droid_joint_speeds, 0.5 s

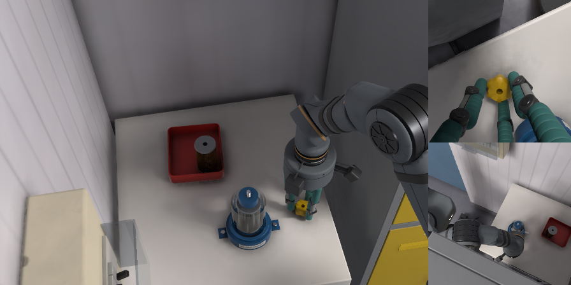R joints 27 -54 36 106 -12 45 -93, 530 92 26, 0 0 -100, -95 -31 0, 36. Torso joints 793. Camera -72 317 1089, 61 -4 -79, -14 -99 -5

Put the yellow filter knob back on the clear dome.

[0.00, 0.00, 0.00, 0.00, 0.00, 0.00, 0.00, 0.80, 0.000]
